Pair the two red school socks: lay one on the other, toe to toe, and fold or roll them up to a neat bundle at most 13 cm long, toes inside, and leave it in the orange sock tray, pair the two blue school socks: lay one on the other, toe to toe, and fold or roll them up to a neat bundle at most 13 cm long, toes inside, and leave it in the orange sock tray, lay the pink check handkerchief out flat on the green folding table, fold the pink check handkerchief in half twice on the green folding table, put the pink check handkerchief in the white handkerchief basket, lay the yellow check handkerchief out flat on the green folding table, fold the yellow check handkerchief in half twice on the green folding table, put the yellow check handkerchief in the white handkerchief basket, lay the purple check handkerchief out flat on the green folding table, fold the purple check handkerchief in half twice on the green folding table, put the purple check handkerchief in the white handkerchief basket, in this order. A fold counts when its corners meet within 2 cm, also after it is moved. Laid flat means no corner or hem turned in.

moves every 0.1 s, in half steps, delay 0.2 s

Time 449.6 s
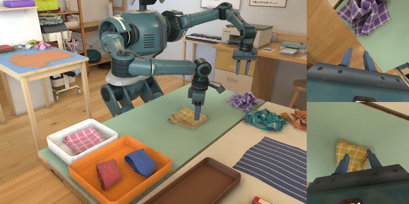C525 R549630493500600506479506402053e474570480 L620614579500600500400500506035e606542650

R485500492502478499500
R487500493502482499500
R489500493502484499500
R491500496502488499500
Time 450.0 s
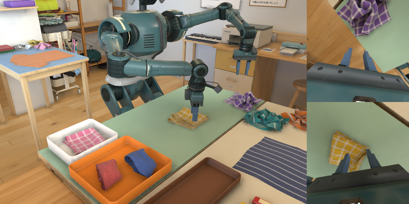C525 R545630492499600509498509400050e470570479 L620614579500600500400500506035e606542650

hold
R498500500
hold
hold
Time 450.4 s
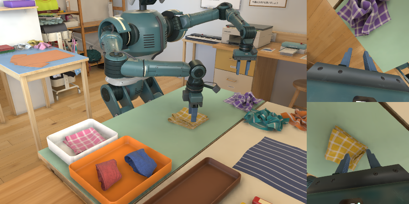C525 R543630491499599510506510401050e468570479 L620614579500600500400500506035e606542650

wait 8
R500502502498500500500
R499506504496500501496
R499512504494500500500
R499516504492500500494
R499516504492500500500
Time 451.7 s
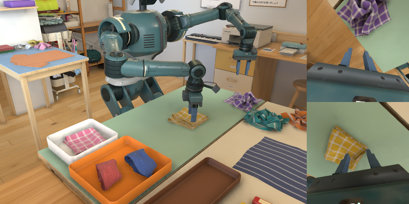C525 R543631491500600509506509401050e468570479 L620614579500600500400500506035e606542650

R499516504492500500500
R498518501492500498500
R498520500494500499500
R499520498
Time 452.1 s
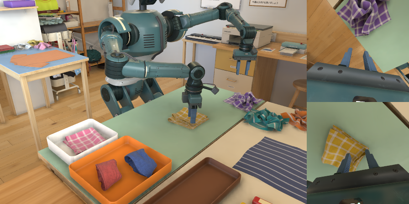C525 R543634492499600503506503400044e469571479 L620614579500600500400500506035e606542650

R501520496
R501516496
R501512496500500500497
R500508498500500500496
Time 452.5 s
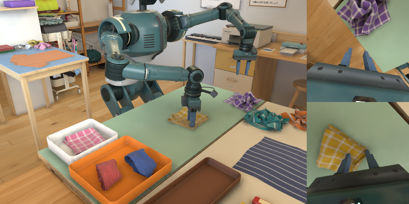C525 R543639491500600500506500400044e469573479 L620614579500600500400500506035e606542650

R498506500500500500508
hold
hold
hold
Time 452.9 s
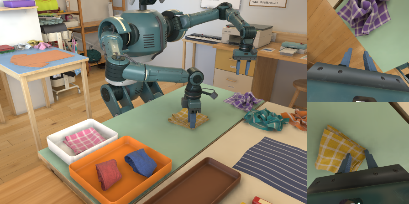C525 R543640491500600500506500400041e469573479 L620614579500600500400500506035e606542650

hold
R500504502501500502496
R499506504501500502490
R499506506
R498506508500500500496
R498506508
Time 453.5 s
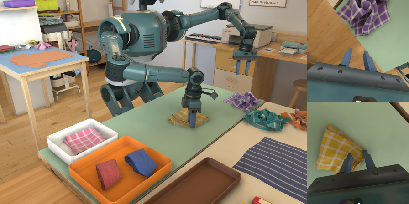C525 R543640491500600500506500400032e469573479 L620614579500600500400500506035e606542650

R499506506502500500497
R499506506
R497506505
R497506505
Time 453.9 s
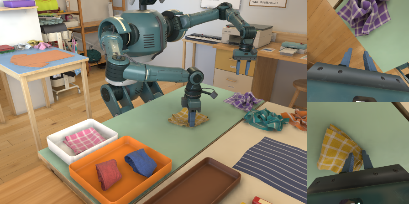C525 R543640492500600500506500400026e469573479 L620614579500600500400500506035e606542650

hold
hold
R498506501500500500504
R498504500500500500509
R499504496
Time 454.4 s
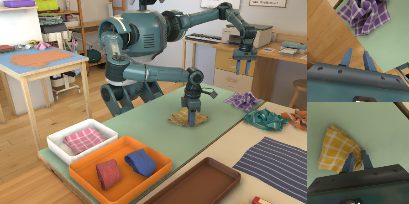C525 R543640493500600500506500400026e469574479 L620614579500600500400500506035e606542650

R500506494501500502505
R500504494
R500504494500500500505
R498506491
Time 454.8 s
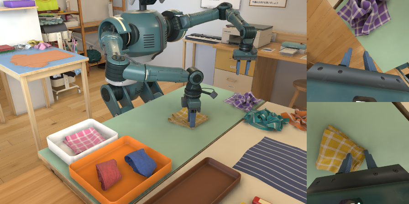C525 R543640492500600500506500400038e469574479 L620614579500600500400500506035e606542650

R498504493
R499498496
R499492498
R500486498502500500500
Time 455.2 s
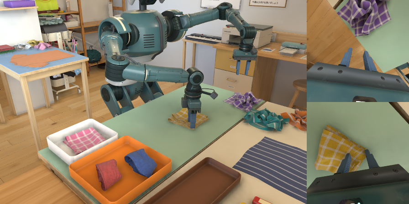C525 R543640491500600500507500400044e469573479 L620614579500600500400500506035e606542650

R500480500502500500503
R500478500506500501500
R500478498508500500504
R501480496508500500500
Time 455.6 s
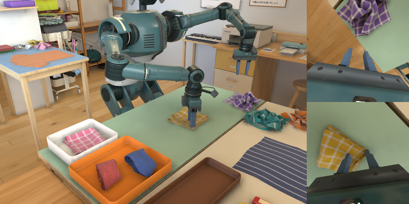C525 R543637491500600501507501400045e469572479 L620614579500600500400500506035e606542650

R501482496510500501500
R501486494508500500500
R500492494506500501500
R500496498
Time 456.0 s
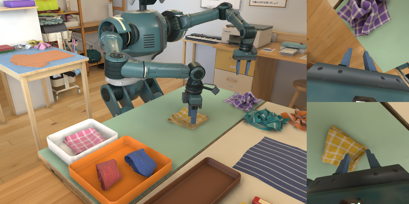C525 R543633490500600506507506400049e468571479 L620614579500600500400500506035e606542650

hold
R500500500
hold
hold
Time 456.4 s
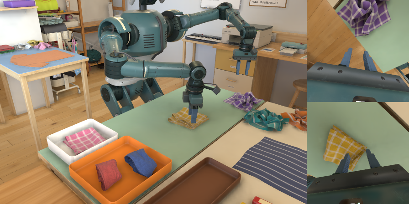C525 R543631489499599510507510401049e468571479 L620614579500600500400500506035e606542650

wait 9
R500504498
R500508494
R500512492
R500514492
R500516492498500500500
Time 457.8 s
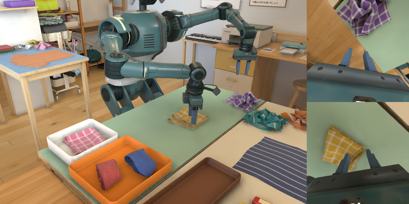C525 R543632488499599510506510401049e468571479 L620614579500600500400500506035e606542650

R500516494
R499518496
R500518498
R500518500
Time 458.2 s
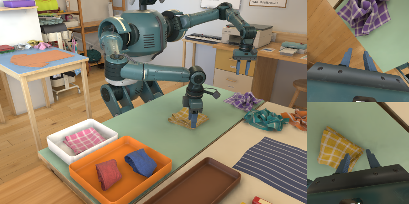C525 R543635487499600509506509401049e468572479 L620614579500600500400500506035e606542650

R500516502
R500514502e500500500
R500510502e504496499
hold
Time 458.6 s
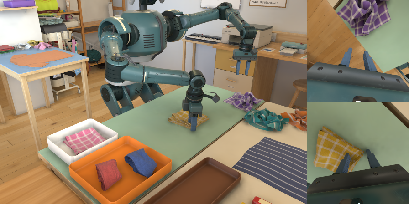C525 R543640487499600509506509401049e469574479 L620614579500600500400500506035e606542650

R500506502
hold
hold
R499508504500500500497
R500508506498500500491
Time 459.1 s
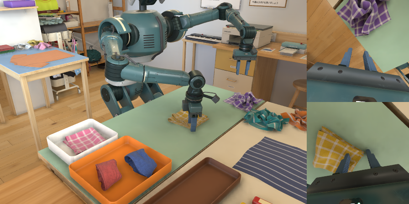C525 R543640487499600509506509401049e469573479 L620614579500600500400500506035e606542650

R499508510
R499506510502498500492
R498506510
R499506506504500501494
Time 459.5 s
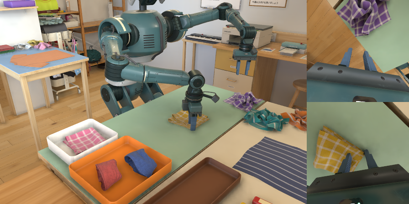C525 R543640488500600507506507400036e469573479 L620614579500600500400500506035e606542651

R498506508
R498506508504500501494
R498506508504500501500
R499506506504500501500
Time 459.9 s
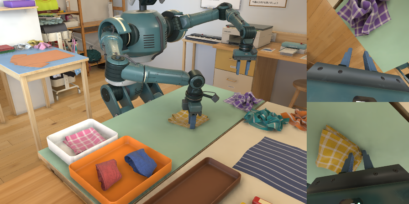C525 R543640490500600510507510401024e469574479 L620614579500600500400500506035e606542651

R499506506504500501500
hold
hold
R499506506504500501493
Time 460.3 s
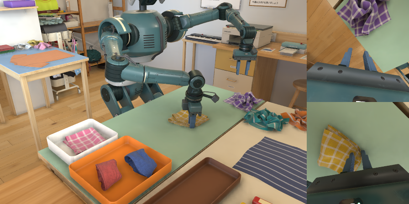C525 R543640490499599512507512401022e469574479 L620614579500600500400500506035e606542651

R498506510508500500490
R498506510512500501500
R497506505512500503496
R498506508512500503500
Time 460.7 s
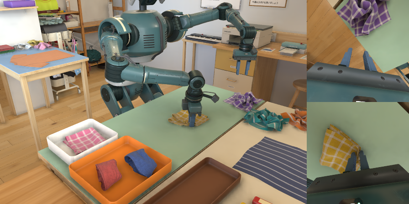C525 R543640492500599516507516401013e469574479 L620614579500600500400500506035e606542651

R499506506510500501500
R499506506508500500500
hold
hold
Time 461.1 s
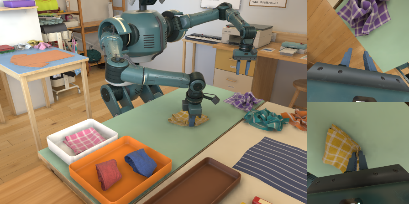C525 R543640492499597523506523403009e469575480 L620614579500600500400500506035e606542651

hold
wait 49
R498502508
R498496508
R499490506500500500495
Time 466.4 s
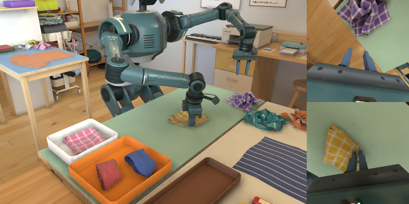C525 R543640492499597524506524403008e469575480 L620614579500600500400500506035e606542651

R499482504500500500500
R501480504
R501478502
R500478502
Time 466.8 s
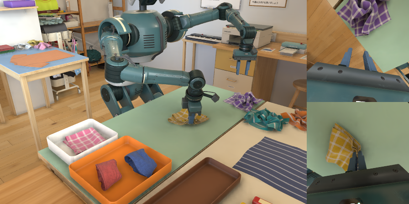C525 R542638494498597524507524403004e468575479 L620614579500600500400500506035e606542651

R499480504
R501480504
R501480504
R499484504
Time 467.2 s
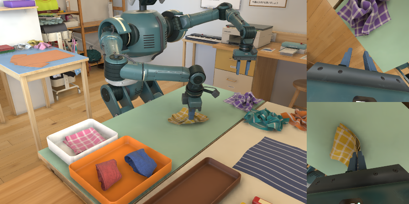C525 R542633495498597524506524403004e468573479 L620614579500600500400500506035e606542651

R500488502
hold
hold
hold
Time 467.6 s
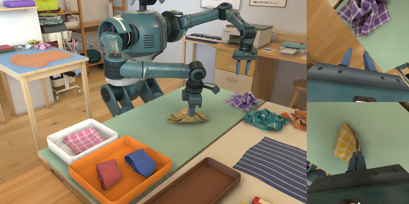C525 R542629495498597524506524403004e468571479 L620614579500600500400500506035e606542651

R500490502
R497478503
R495468505502500500500
R495464505
R493458504
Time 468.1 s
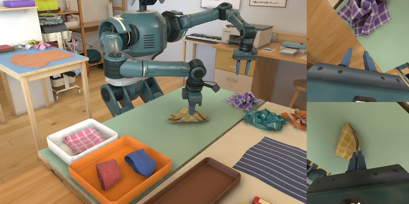C525 R542627495498597524506524403004e468570479 L620614579500600500400500506035e606542651

R490454506
R490452506
R488450507502500500500
R486450507
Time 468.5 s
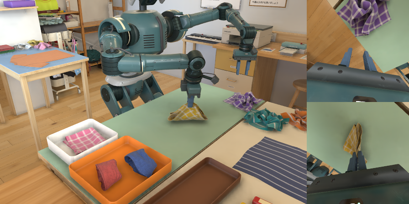C525 R540618497498597524506525403004e466567478 L620614579500600500400500506035e606542651

R482452508502500500500
R478458505502500500500
R475462502
R464464495502500500500
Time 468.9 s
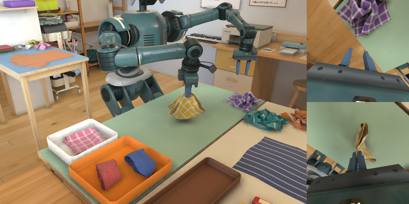C525 R537608498498597525506525403004e463563477 L620614579500600500400500506035e606542651

R455466489
R446468478502500500500
R440470475
R438474470
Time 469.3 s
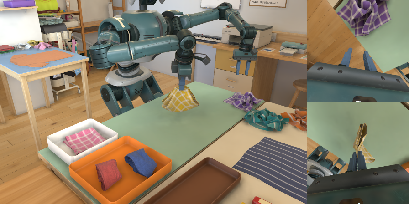C525 R529600497498597526506526404004e456560477 L620614579500600500400500506035e606542651

R434476469
R430480466502500500500
R430482466e437490513
R434488469
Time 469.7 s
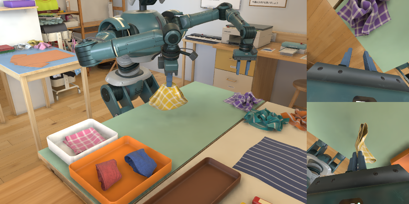C525 R516594491498596526506526404004e443559477 L620614579500600500400500506035e606542651

R435492471
R437494472
R438496474
R440498477
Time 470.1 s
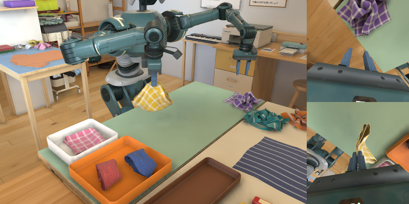C525 R501591484499596527506527404004e430557480 L620614579500600500400500506035e606542651

R438498474
R438498474
R438498474
R438498474
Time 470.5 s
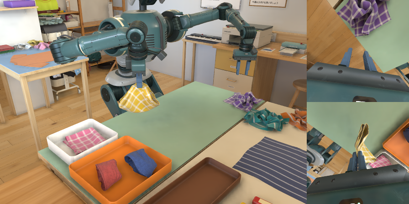C525 R488590478498596527506527404004e419558485 L620614579500600500400500506035e606542651

R437498474
R437500474
R440500477
R453500482
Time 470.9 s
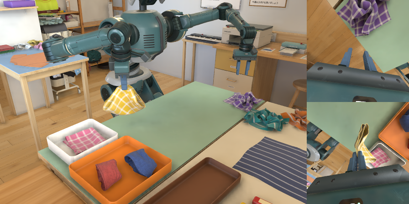C525 R474590472498596527506527404004e410558490 L620614579500600500400500506035e606542651

R466500487
R476500490
R476500490
R472500489
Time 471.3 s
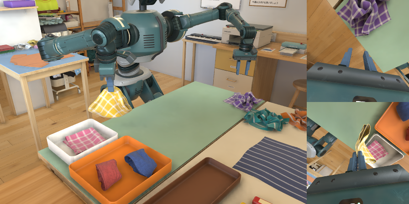C525 R463590468498596527506528404004e405558494 L620614579500600500400500506035e606542651

R459498483e484494515
R448500479e478482521 Le499496498
R446504478e480482522
R445506480e480484524
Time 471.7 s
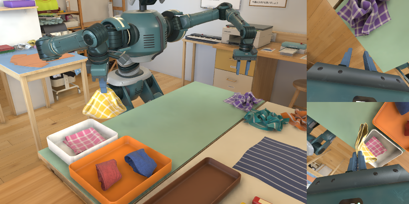C525 R458590466498596528506528404004e402558496 L620614579500600500400500506035e606542650

R453506482
R461508484
R466508487
R469508490
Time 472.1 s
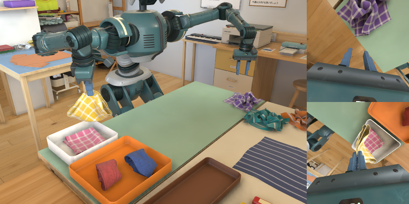C525 R446591461498596528506528404004e398555501 L620614579500600500400500506035e606542650

R473506491
R481504493
R489502495
hold
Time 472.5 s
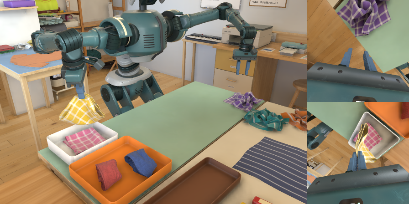C525 R440592459498596528506528404004e396553503 L620614579500600500400500506035e606542650

hold
hold
hold
hold
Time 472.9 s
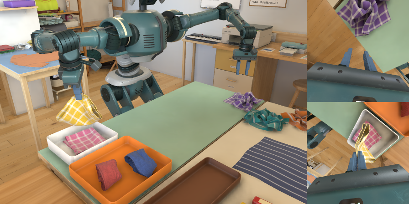C525 R438593458498596528506528404004e396553503 L620614579500600500400500506035e606542650

hold
hold
hold
hold
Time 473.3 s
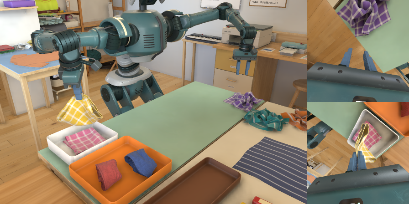C525 R438593458498596528506528404004e396553503 L620614579500600500400500506035e606542650

hold
hold
hold
hold
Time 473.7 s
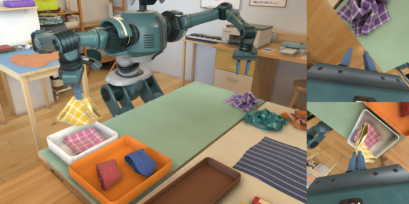C525 R438593458498596528506528404004e396553503 L620614579500600500400500506035e606542650

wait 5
R500504506
R501510511
R502514515
R504516516
